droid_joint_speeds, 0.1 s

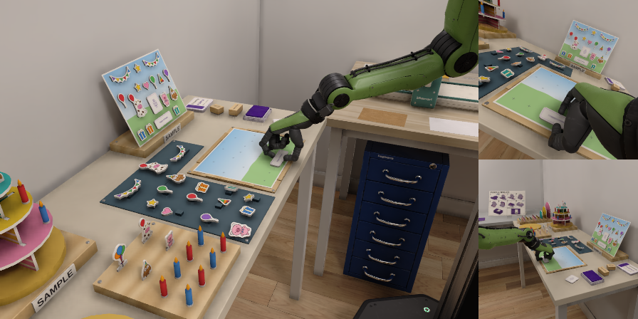R joints -14 14 94 -39 42, 419 -258 0, 16 19 -97, 87 -48 5, 12, tips 18 28 107, 18 64 108, 6 45 64, -10 42 58. Torso joints 849. Base. Camera 619 605 522, -10 -86 -51, -99 12 -1

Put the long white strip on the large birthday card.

[0.00, 0.00, 0.00, 0.00, 0.00, 1.00, 0.000, 0.000, 0.000, 0.000, 0.000, 0.000, 0.000, 0.000, 0.000, 0.000, 0.000, 0.000, 0.000, 0.000, 0.000, 0.00]
